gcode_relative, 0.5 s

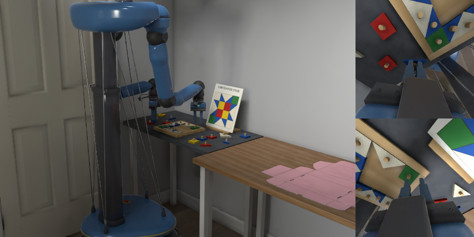R 465 -121 65, 0 0 -100, 73 -68 0, 26. L 305 126 64, 0 0 -100, -73 -69 0, 11. Base. Camera -1365 -2098 810, 62 74 -26, 77 -64 0

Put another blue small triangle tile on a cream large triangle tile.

T1 G91 G1 X24.2 Y-94.4 Z0.7 A-0.1 B-0.2 C6.3 S25.8
T2 G91 G1 X78.1 Y-69.9 Z7.0 A0.1 B-0.2 C-4.9 S0.0
